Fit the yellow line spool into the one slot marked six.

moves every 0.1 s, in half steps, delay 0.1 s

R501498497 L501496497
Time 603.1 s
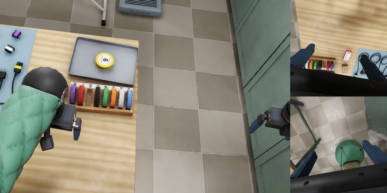C560 R636726349500600500599500488110e756697318 L475705330500600500401500512110e449622208

L501496497e490524514
Le482542510
Le478554511
R501496497 L501496497e478556509
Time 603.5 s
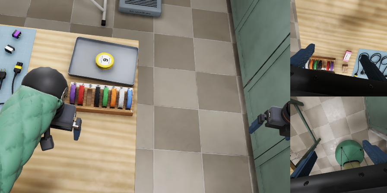C560 R636727349500600500599500488110e755697318 L475705330500600500401500512110e447628208

Le478558511
Le480560515
hold
hold
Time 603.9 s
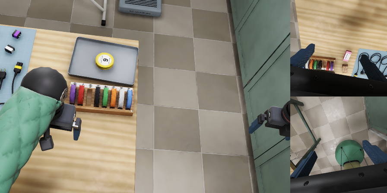C560 R636727349500600500599500488110e756697318 L475705330500600500401500512110e444636207

hold
L508496504495500504478
L511496513490502507500
L518498530486510509500
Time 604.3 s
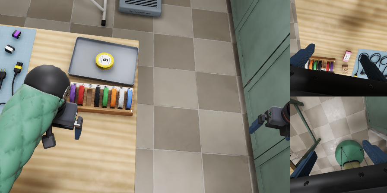C560 R636726349500600500599500488110e756697318 L477705332498600496401498513093e443639212

R502498499 L527498546483520507500
L531498551487522504500
L530498547494518502500
L528496543498516501500
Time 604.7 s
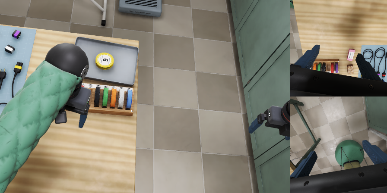C560 R636727350500600500599500488110e755697318 L482705343493599488404497527088e440660231

L527496544500516500500
R501496496 L527498544499516498500e521646598
L527502544499516498500e522596581
R501498497 L524502543500514500500e519554567
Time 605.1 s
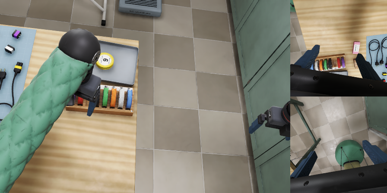C560 R636726349500600500599500488110e755697318 L487706353493599488407498538088e442684247

L520500538502512499500e518532557
L520498538501512497500e520528557
L520502536501510497500e519520553
L520504536502510499500e521522554
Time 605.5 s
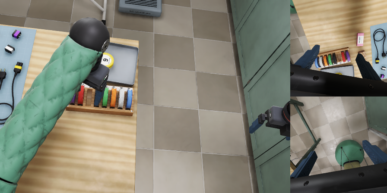C560 R636727349500600500599500488110e756697318 L492707362494599489411500546088e446688257

R501498497 L525510559499518498500e529526573
L538524593499526496500e548536606
L544532612498532501500e559532620
L541538611495532506500e562510617
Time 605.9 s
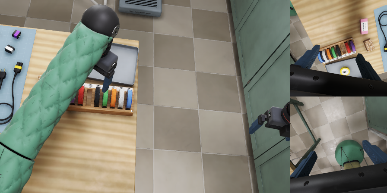C560 R636727349500600500599500488110e756697318 L499712380493599488421501561088e454693275

L535542602490530509500e564500610
L530550600486532515500e574494615
R501494496 L525558599486534521500e579488611
L520568596485534526500e581472604
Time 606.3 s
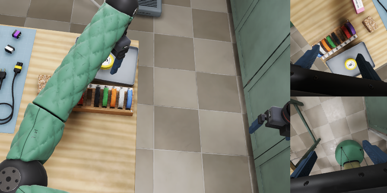C560 R636726349500600500599500488110e756697318 L505724403479596481438502578088e468691298

R501498497 L513576588486534528500e581456596
L508578579485534532500e588470594
L504576572486536534500e592502586
L502580565488538535500e589522575
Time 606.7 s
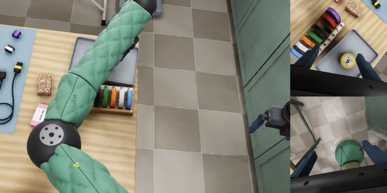C560 R636727349500600500599500488110e755697318 L508741422453586478460501591088e485684316

L499576555489538539500e583528562
L497566545492538540500e573528550
L498552532493536538500
L498540520497532537500
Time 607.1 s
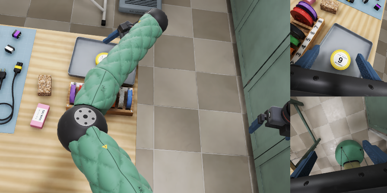C560 R636727349500600500599500488110e755697318 L507756432427567489485501599088e497688324

L497530509498526532500
L497520503500520525500
L497514499500512519500
L499508498500506515500
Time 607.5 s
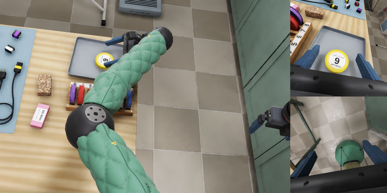C560 R636727349500600500599500488110e755697318 L506761434414551500501500600088e499690326

L501502497501502508500
L501500497
hold
hold
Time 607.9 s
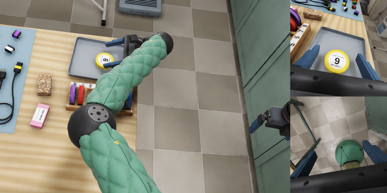C560 R636727349500600500599500488110e755697318 L506762434412548501502500600088e500691327

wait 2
L501494497
L503492495
hold
L503494495
hold
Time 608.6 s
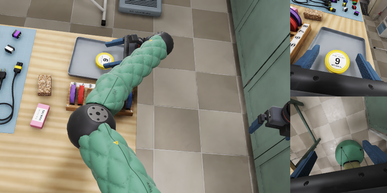C560 R636727349500600500599500488110e755697318 L506762434412548501502500600088e500691326

hold
L501496497500500500492
L500504500
L499514503
L499526503
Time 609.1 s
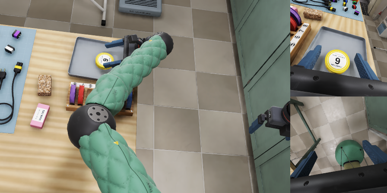C560 R636727349500600500599500488110e755697318 L506764434412548501502500600080e501692327

L501532504
L501530502
L501524497500498500500e532522515
L501514496
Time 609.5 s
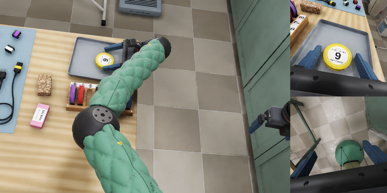C560 R636727349500600500599500488110e755697318 L506771435412548500501500600080e503695328

L501504497
L501500497
hold
hold
hold
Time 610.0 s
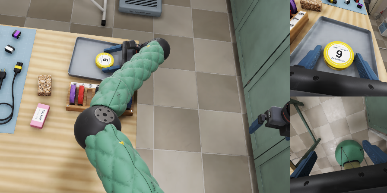C560 R636727349500600500599500488110e755697318 L506772435412548500501500600080e504696328

L501496497501500502487
hold
hold
hold
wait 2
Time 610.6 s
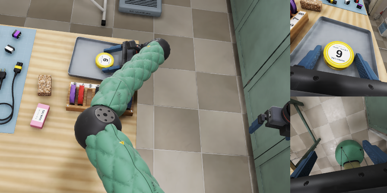C560 R636727349500600500599500488110e755697318 L506773435412548500501500600080e504696328

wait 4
L501494497500500500497
hold
hold
hold
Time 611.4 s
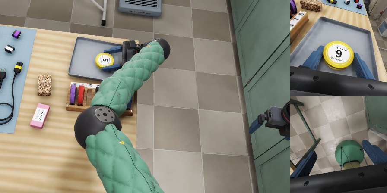C560 R636727349500600500599500488110e755697318 L506772435412548500501500600069e504696328

L501480497501500491500
L501460496500500481500
L496442487500500466500
L493432477499500452500
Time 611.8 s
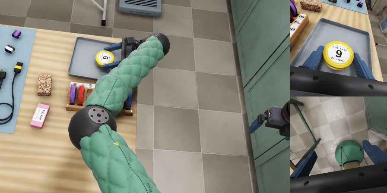C560 R636727349500600500599500488110e755697318 L505766434420560501501500600069e497692324

L488426468500500446500
L485428461500500446500e436474451
L482438449500500446500e434478443
R502498499 L479444440501500443500
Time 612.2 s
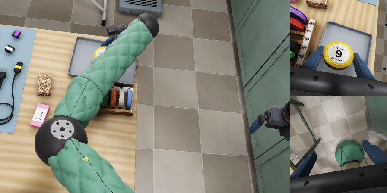C560 R636727349500600500599500488110e755697318 L502752426449586501501500600069e479685310

L480456429500500441500
L480466424499500444500
L479476421499498444500
L483486421499498444500
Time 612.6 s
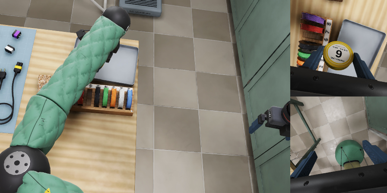C560 R636726349500600500599500488110e756697318 L497744411489599501501499600069e462684290

L488492428499500444500
L490498436499500444500
L495504445499500444500e475506453
L498512454498500448500
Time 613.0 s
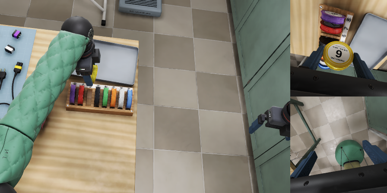C560 R636726349500600500599500488110e756697318 L495744398529596500501500600069e452685273

L499530465498500461500
L500550473499500477500
L501554483501500489500
L501548489
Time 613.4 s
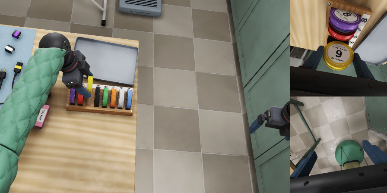C560 R636727349500600500599500488110e756697318 L495754392548588499501500600069e450687267

L502530493
L503518495
hold
hold
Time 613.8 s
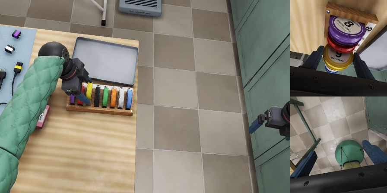C560 R636727349500600500599500488110e756697318 L495759391548588500501500600069e450689267

L499496498
hold
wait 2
L504496499
L502498499
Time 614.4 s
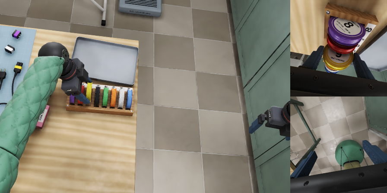C560 R636727349500600500599500488110e756697318 L494759391548588500501500600069e450689267

L502502499
L502504499
L502506499501500502500
L501508497
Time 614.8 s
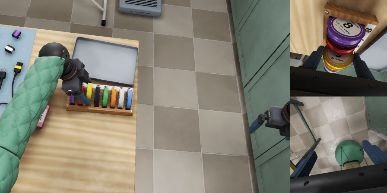C560 R636727349500600500599500488110e756697318 L495761392548588500501500600069e450689268

L501508497
L501506497
L501506497
L501506497
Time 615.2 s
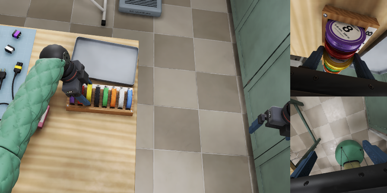C560 R636727349500600500599500488110e756697318 L495763392547588500501500600069e450690268

L501506497
L502506499
L502506499
hold
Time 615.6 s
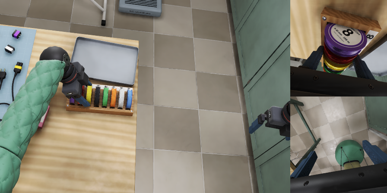C560 R636727349500600500599500488110e756697318 L495766392547588500501500600069e450691268

L501498497
L501496497
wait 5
L503496497500500500519
hold
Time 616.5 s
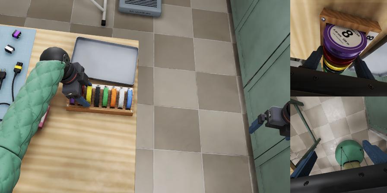C560 R636727349500600500599500488110e756697318 L495766392548588500501500600073e450691268

hold
hold
L501490497
L501476497
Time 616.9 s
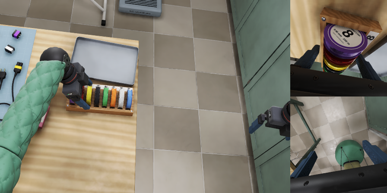C560 R636727349500600500599500488110e756697318 L495766392548588500501500600088e450691268

L497456499
L491434499
L484418497
L478410497
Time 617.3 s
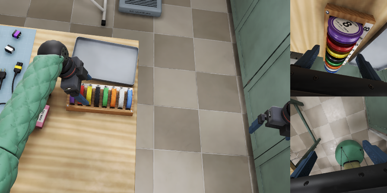C560 R636727349500600500599500488110e756697318 L493753392547588500501500600088e449688266

L476422497
L483442499
L491468499
hold
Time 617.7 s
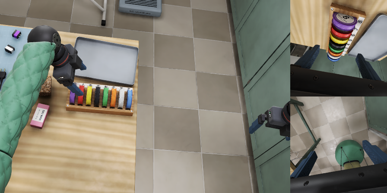C560 R636727349500600500599500488110e756697318 L488741392547588500501500600088e449685265

hold
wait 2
L501494497
hold
hold
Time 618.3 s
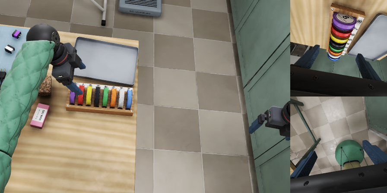C560 R636727349500600500599500488110e756697318 L488741392548588500501500600088e449685265

hold
hold
hold
hold
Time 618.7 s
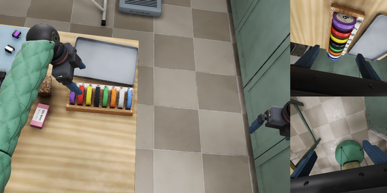C560 R636727349500600500599500488110e756697318 L488741392548588500501500600088e449685265

hold
hold
hold
hold
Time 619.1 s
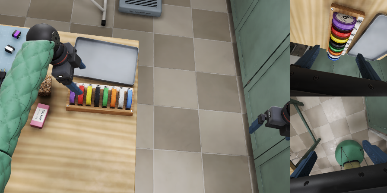C560 R636727349500600500599500488110e756697318 L488741392548588500501500600088e449685265

done
